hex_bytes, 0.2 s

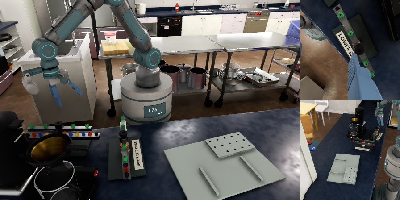R -413 477 772, 0 100 1, -71 0 -70, 90. Base. Camera 720, -1 52 86, 100 1 0

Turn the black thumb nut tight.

done
